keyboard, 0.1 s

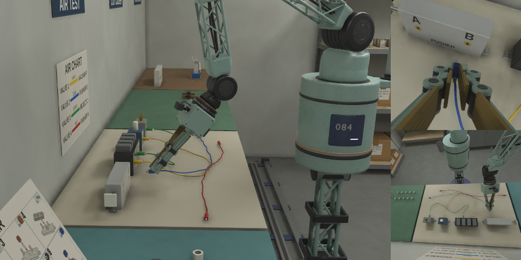R -116 545 1475, -61 78 -14, -21 1 98, 11. Base. Camera 1484, 0 27 96, 100 -2 0

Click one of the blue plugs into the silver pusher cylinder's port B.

> a7 f5 e3 x11
